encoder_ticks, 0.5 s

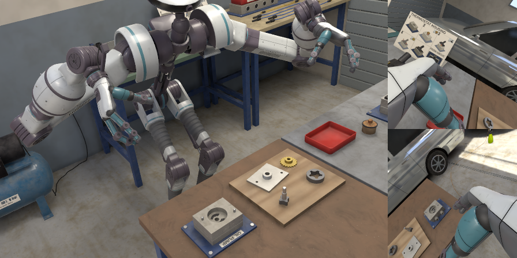R joints 39 70 33 135 -100 90 -70, 578 -383 270, 40 70 -60, 61 -69 -39, 119, tips 21 -14 152, 30 130 154, 6 130 155. L joints 69 59 -1 132 57 -86 101, 686 308 272, 46 -65 -61, -76 -64 12, 119, tips 21 13 152, 30 -130 154, 6 -130 154. Torso joints 285. Camera 1495 -694 810, -75 39 -53, 52 85 -11
2496,2842,2422,3582,907,3072,1253,119,21,-14,152,30,130,154,6,130,155,2832,2718,2031,3550,2698,1064,3200,119,21,13,152,30,-130,154,6,-130,154,285

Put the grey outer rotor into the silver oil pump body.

2496,2842,2422,3582,907,3072,1253,88,21,-14,152,22,130,153,8,57,108,2832,2718,2031,3550,2698,1064,3200,119,21,13,152,30,-130,154,6,-130,154,285
